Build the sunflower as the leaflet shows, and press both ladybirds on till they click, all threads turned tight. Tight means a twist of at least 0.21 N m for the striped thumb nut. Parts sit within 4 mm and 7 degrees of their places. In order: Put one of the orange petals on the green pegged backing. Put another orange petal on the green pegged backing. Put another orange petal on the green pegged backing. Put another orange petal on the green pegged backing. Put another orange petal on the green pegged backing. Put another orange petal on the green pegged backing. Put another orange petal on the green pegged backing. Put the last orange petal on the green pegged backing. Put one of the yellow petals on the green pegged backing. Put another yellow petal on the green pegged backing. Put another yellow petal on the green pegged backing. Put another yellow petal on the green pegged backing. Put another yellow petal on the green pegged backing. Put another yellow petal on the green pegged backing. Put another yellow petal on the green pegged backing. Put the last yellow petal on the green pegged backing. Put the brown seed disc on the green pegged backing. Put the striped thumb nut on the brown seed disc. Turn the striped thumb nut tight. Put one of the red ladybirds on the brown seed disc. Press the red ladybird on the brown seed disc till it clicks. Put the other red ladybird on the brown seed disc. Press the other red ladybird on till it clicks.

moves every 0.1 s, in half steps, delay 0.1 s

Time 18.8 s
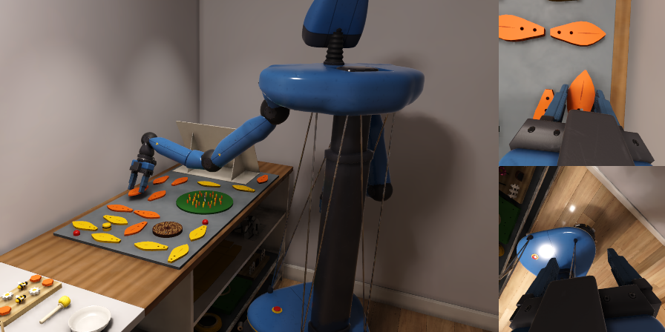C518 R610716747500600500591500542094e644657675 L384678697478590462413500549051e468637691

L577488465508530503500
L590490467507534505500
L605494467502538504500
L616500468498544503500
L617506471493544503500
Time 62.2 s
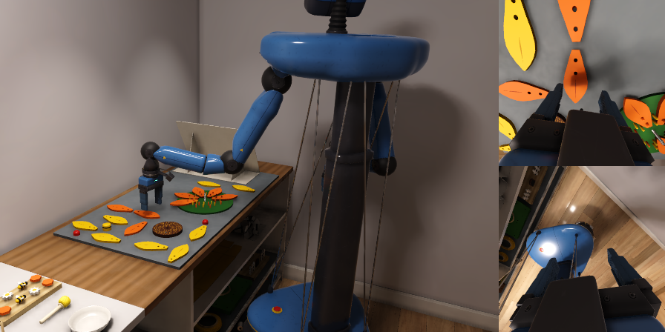C518 R610688747500600500591500542094e644629675 L409678656499600500547501588070e489629663

L493510488501486498500
L497506493500494500500
L498502499500498500500
hold
hold
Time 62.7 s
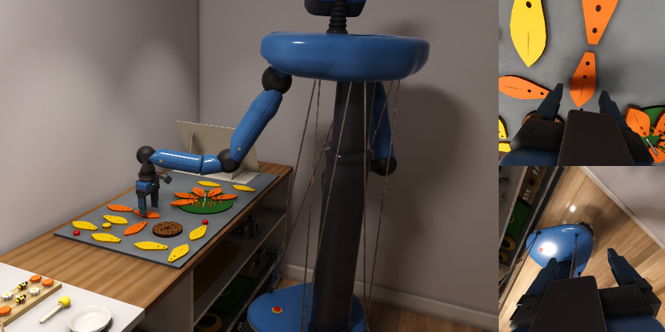C518 R610688747500600500591500542094e644629675 L407681654501600501538499593070e486627661

hold
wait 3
L500510500499500502500
L500520500
L502524501
L500520500
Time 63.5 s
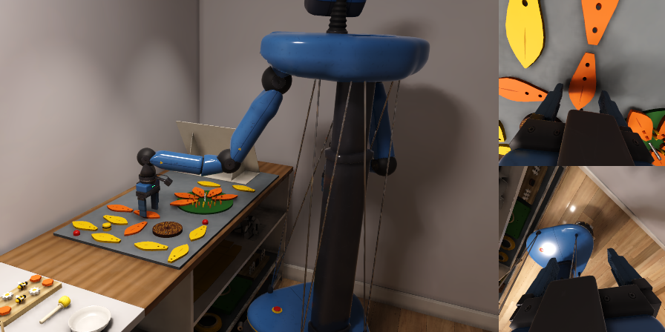C518 R610688747500600500591500542094e644629675 L407683654500600500538500593070e487627661

L500512500
hold
hold
L500498500500500500471
hold
hold
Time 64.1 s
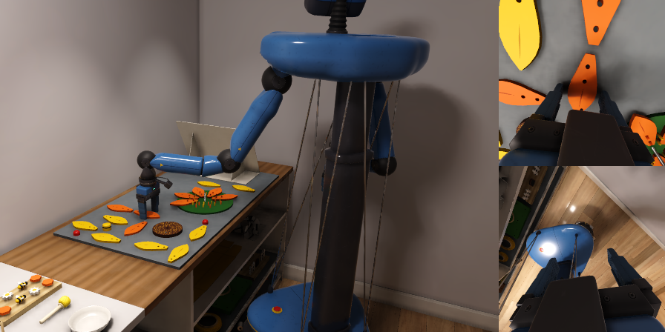C518 R610688747500600500591500542094e644629675 L407686654500600500538500593070e487627661

hold
hold
hold
L501498498
L500486500
L503476502
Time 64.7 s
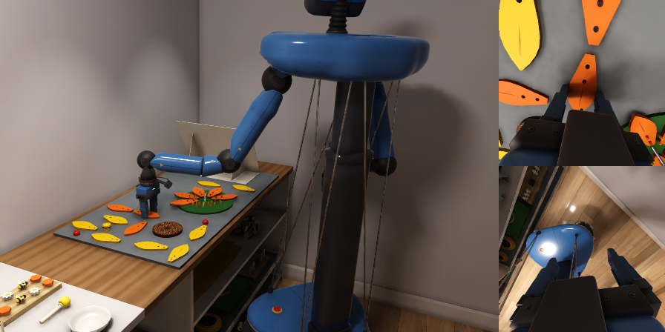C518 R610688747500600500591500542094e644629675 L407686654500600500538500593051e487627661

L517478511500502500500
L533486523500506500500
L551488535500510500500
L565486547500512500500
L575486553500514500500
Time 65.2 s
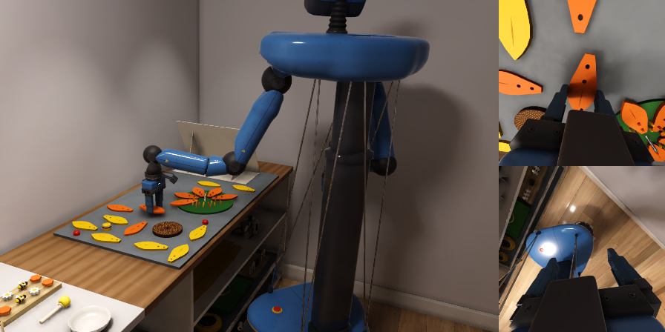C518 R610688747500600500591500542094e644629675 L414681659500600500542500591051e494630663

L578486556501516498500
L574486551501516498500
L566486545501514498500
L552490538500510500500
L540492530500508500500
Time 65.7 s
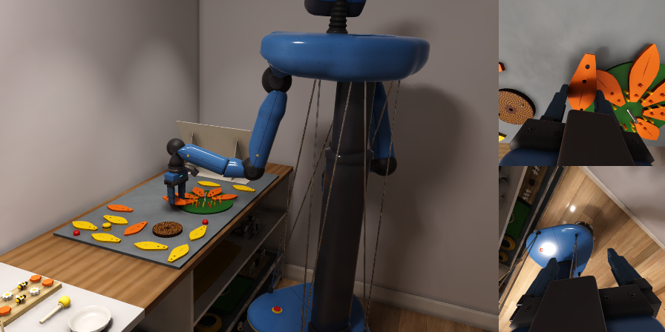C518 R610688747500600500591500542094e644629675 L434677673500600500554500584051e512636667

L526496518
L513498509501502498500
hold
L502500501
hold
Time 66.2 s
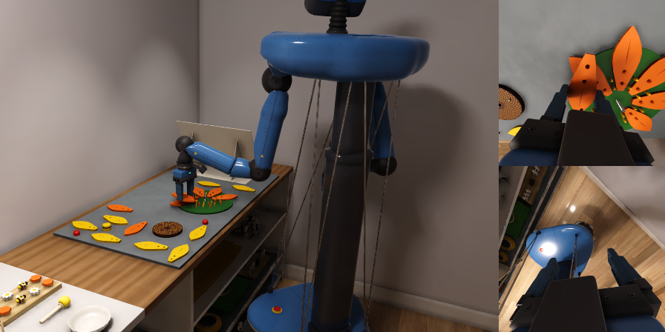C518 R610688747500600500591500542094e644629675 L440675677500600500557500582051e517637667

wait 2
B497503500
B491509500
B485515499
B480521499
B475526499
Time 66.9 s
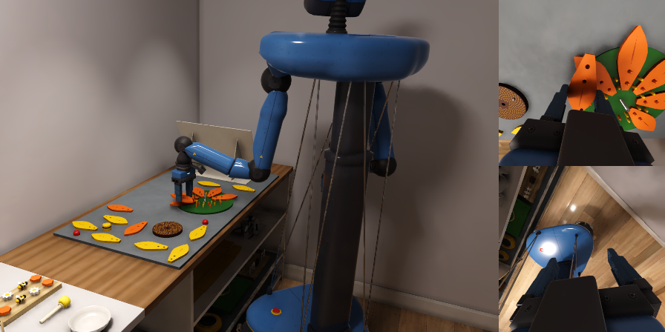C518 R609688743500600500591500542094e643629670 L439675674500600500557500582051e515637662

B471529499
B469531498
B468532498
B468533498
B469532499
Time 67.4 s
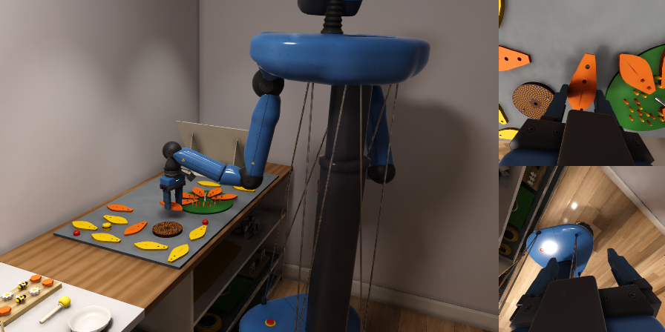C518 R602688724500600500591500542094e635629649 L432676655500600500558500582051e507637642

B472529499
B475526499
B479521499
B484516499
B490510499
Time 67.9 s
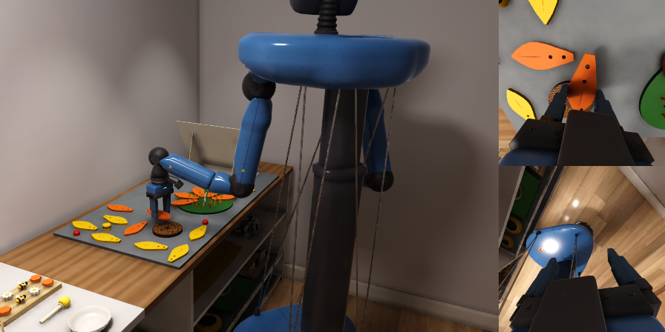C518 R593688701500600500591500541094e627629628 L423676633500600501558500581051e500637622

B496504500
hold
hold
hold
hold
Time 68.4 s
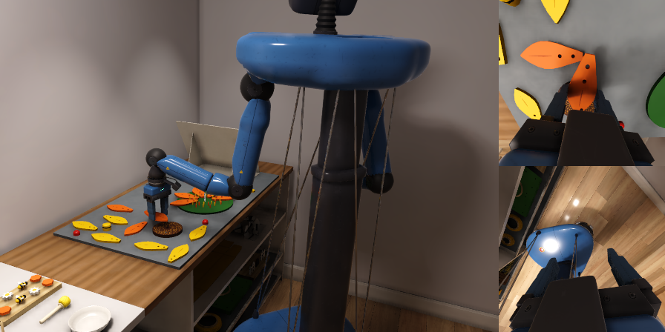C518 R593688698500600500591500541094e626629625 L422676630500600500558500581051e498637619

hold
hold
hold
hold
L510498510
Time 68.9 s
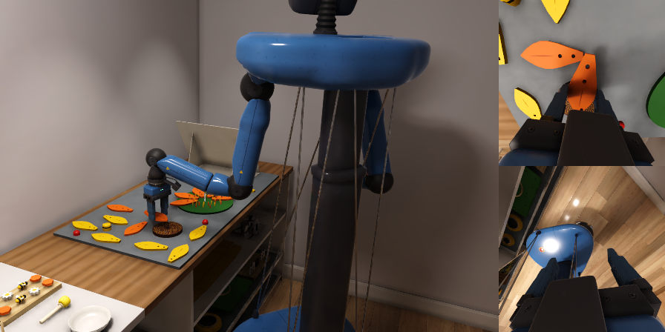C518 R592688698500600500591500541094e626629625 L422676630500600500558500581051e498637619

L522496517500498500500
L541496533500496500500
L558496549500494500500
L574500565500492500500
L585502575501490498500
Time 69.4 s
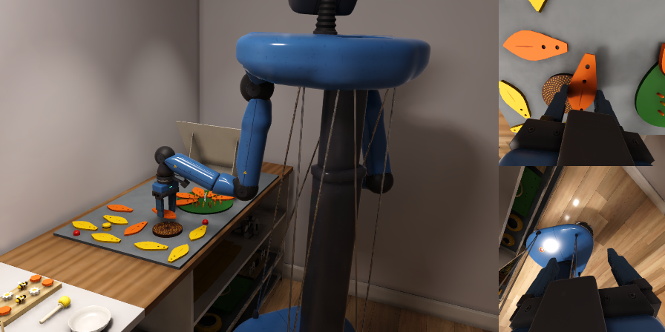C518 R592688698500600500591500541094e626629625 L428675636500600500556500583051e505638618

L591502576501490498500
L591504576501490498500
L591504576503490499500
L590504578503490499500
L590504578501490498500
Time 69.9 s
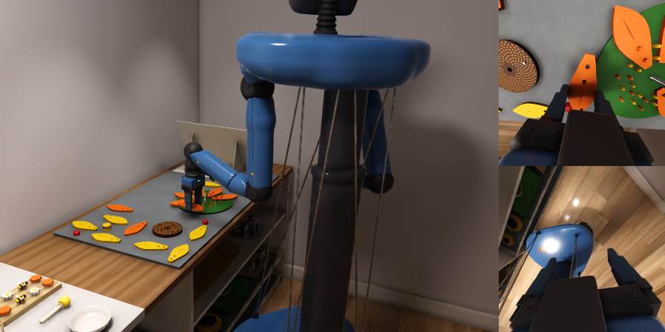C518 R593688698500600500591500541094e626629625 L454676658499600500548501588051e517638612

L590504578501490498500
L582506571501490498500
L573508564501492498500
L557506551501494498500
L540506537501496498500
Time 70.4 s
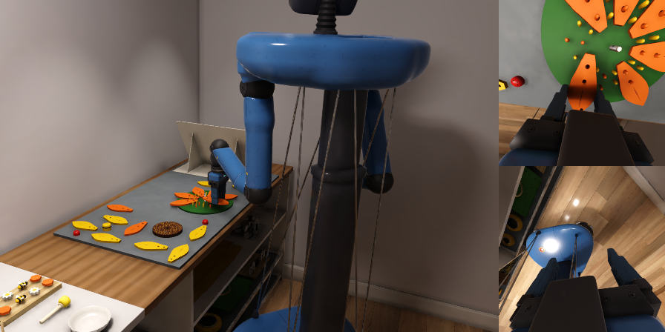C518 R593688698500600500591500541094e626629625 L477677677499600499540501592051e515638609

L523504523501496498500
L514502512
hold
L501500503
hold
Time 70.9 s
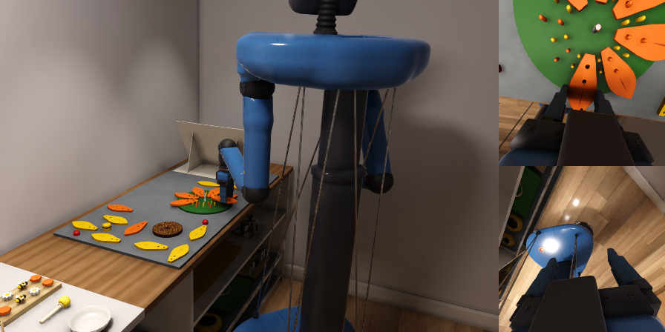C518 R593688698500600500591500541094e626629625 L484678683500600500537500593051e513638611

hold
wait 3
L501502498
L501508498
L500512500500502500500
L500512500
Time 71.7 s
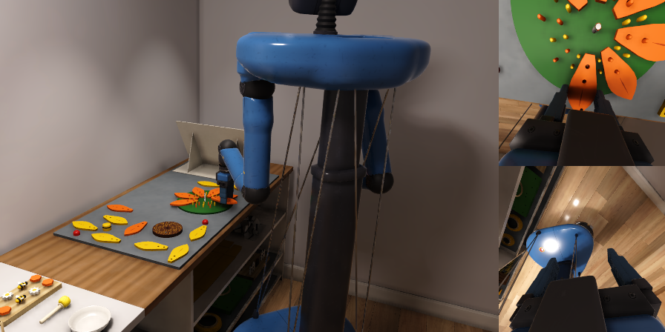C518 R593688698500600500591500541094e626629625 L484680683500600500537500593051e513638611

L500514500
L500516500
L500512500
L501508498
hold
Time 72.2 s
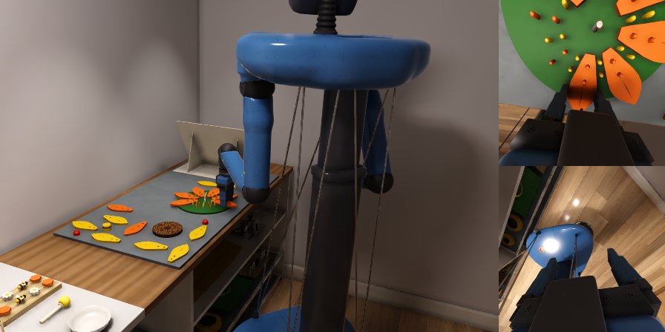C518 R593688698500600500591500541094e626629625 L484683683500600500538500592051e514638610

hold
hold
L500500500500500500510
L500500500500500500509
hold
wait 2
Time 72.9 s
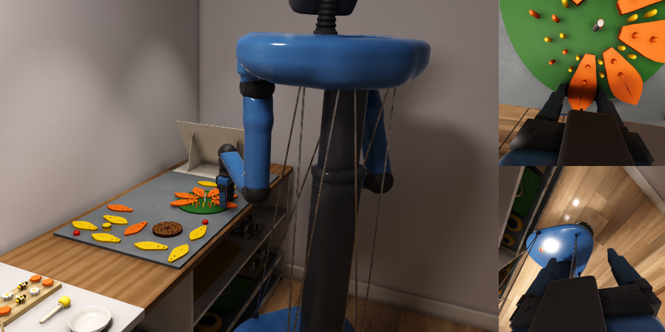C518 R593688698500600500591500541094e626629625 L484684683500600500538500592061e514638610

hold
L498492499
L498476499
L488466499502500501500
L472464498502498504500
L447466493504498505510
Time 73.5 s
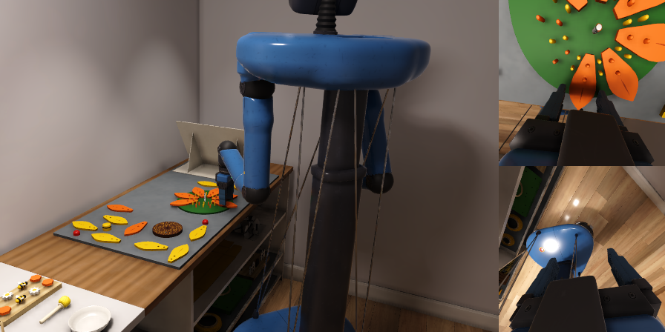C518 R593688698500600500591500541094e626629625 L483679683500600500538500592060e514638611

L420466489504498508500
L398472486506498509500
L385482484506498509500
L378492484504498508500
L375496485504498508500
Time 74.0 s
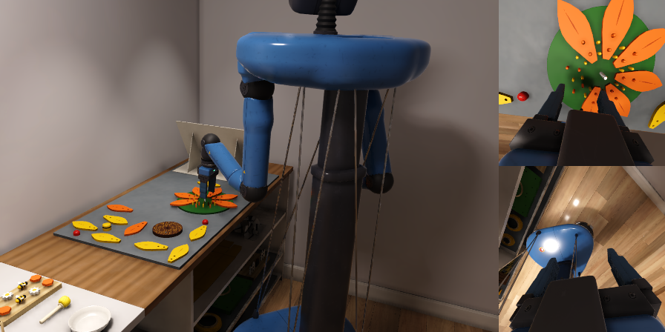C518 R593688698500600500591500541094e626629625 L460672680494600506536497593070e511638617

L373498484503498507500
L374500482501498506500
L373502484501498503500
L375502485500498500500
L375500485498498499500
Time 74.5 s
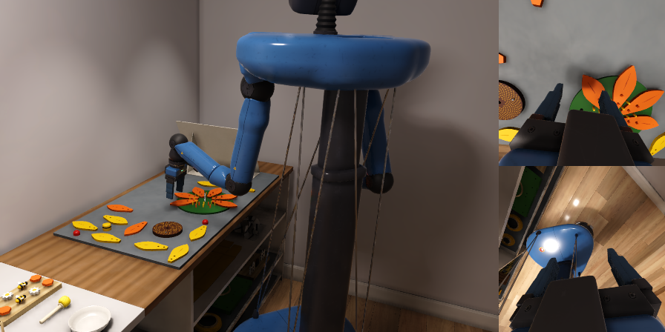C518 R593688698500600500591500541094e626629625 L426671675490599508535496594070e495636627

L375500485497498498500
L373504484495498497500
L376508483495498494500
L385514484495496494500
L401520488495498494500
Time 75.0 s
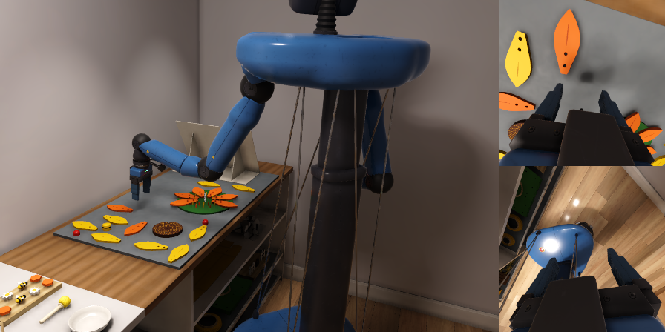C518 R593688698500600500591500541094e626629625 L392672671494600505533497594070e468625636

L419526491495498494500
L438528494
L457524495497500498500
L477516499
L490508500
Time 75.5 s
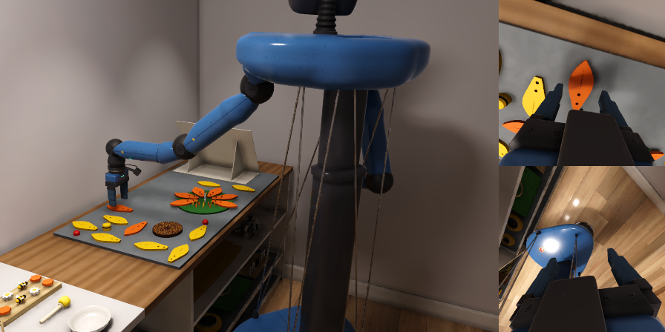C518 R592688698500600500591500541094e626629625 L372679668500600500531500595070e446606641

L497504501500500500500
hold
hold
hold
hold
